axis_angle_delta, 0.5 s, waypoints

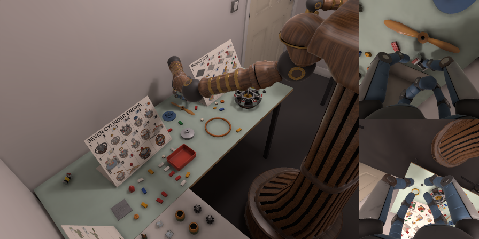R 435 -301 1116, 0 0 -100, 10 100 0, 43, tips 0 -32 179, 32 0 179, 0 31 179, -32 0 179. L 783 305 854, -4 -21 -98, 16 96 -21, 0, tips 0 27 179, 47 0 179, 0 26 114, -47 0 179. Base. Camera -408 981 1965, 64 -32 -70, -52 -85 -9

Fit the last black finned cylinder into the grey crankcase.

right position: 0.0 0.0 0.0; rotation: -0.84 -0.54 0.00 0.1; gripper: 4.3; thumb: 0.0 -0.1 0.0; index: 0.0 0.0 0.0; middle: 0.0 0.0 0.0; ring: 0.0 0.0 0.0
left position: 0.0 -0.1 -2.4; rotation: 0.84 -0.55 0.00 0.7; index: 0.0 0.0 0.0; middle: 0.0 0.0 -0.2; ring: 0.0 0.0 0.0
base: 0.0 0.0 0.0
